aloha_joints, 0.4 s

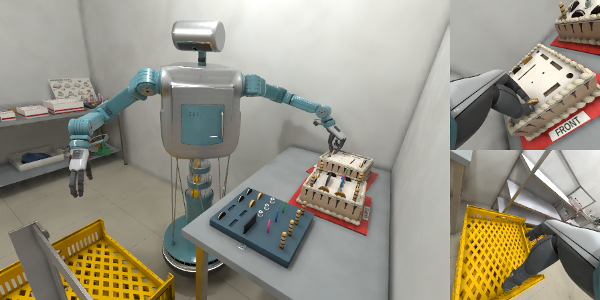R joints -36 45 36 123 54 -57 2, 325 -465 34, 0 0 -100, 100 0 0, 96, tips 15 -12 123, 21 106 124, 4 106 125. L joints 112 136 -113 93 80 -42 -3, 161 716 72, 0 0 -100, -80 -61 0, 0, tips 15 -36 124, 16 -56 126, 7 -45 63. Torso joints 316. Base. Camera 1135 -107 506, -90 20 -38, 19 98 5
[1.962, 2.366, -1.968, 1.622, 1.394, -0.735, -0.051, 0.00, 0.015, -0.036, 0.124, 0.016, -0.056, 0.126, 0.007, -0.045, 0.063, -0.633, 0.780, 0.630, 2.143, 0.939, -0.998, 0.035, 1.00, 0.015, -0.012, 0.123, 0.021, 0.106, 0.124, 0.004, 0.106, 0.125, 0.316, 0.000, 0.000, 0.000]

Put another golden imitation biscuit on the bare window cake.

[1.952, 2.360, -1.948, 1.623, 1.401, -0.748, -0.048, 0.05, 0.015, -0.031, 0.124, 0.015, -0.060, 0.126, 0.007, -0.043, 0.064, -0.633, 0.780, 0.630, 2.143, 0.940, -0.998, 0.034, 1.00, 0.015, -0.012, 0.123, 0.021, 0.106, 0.124, 0.004, 0.106, 0.125, 0.316, 0.000, 0.000, 0.000]
